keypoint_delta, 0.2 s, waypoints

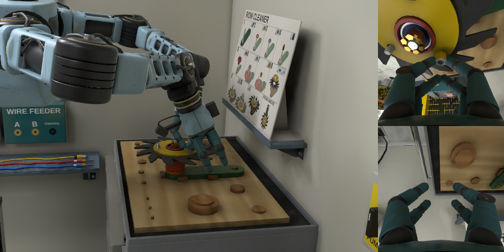R 68 385 991, 42 91 9, -19 0 98, 42, tips 19 -29 131, 19 29 131, -19 28 131, -19 -29 131. L 10 431 1202, -5 92 -38, 99 0 -13, 13, tips 19 14 131, 19 -15 131, -19 -6 128, -19 6 128. Base. Camera 563, 1 30 95, 100 -4 0

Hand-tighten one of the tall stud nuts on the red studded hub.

R500500500498500504500500495t500501500i500500500m500500500r500500500 L499499500496501500505501499t500501500i500498500m500499500r500502500 B500500500
